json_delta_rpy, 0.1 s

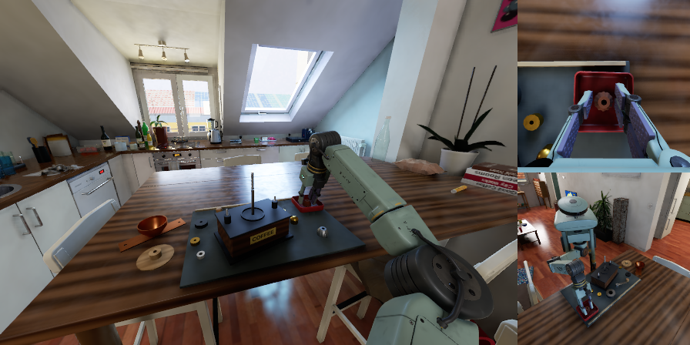R 875 -27 39, 34 11 -93, 44 -90 5, 36. Base. Head 13 19. Camera 247 21 352, 92 21 -32, 22 -97 0

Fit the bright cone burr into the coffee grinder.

{"arm": {"position": {"x": -0.3, "y": -0.3, "z": 10.3}}}
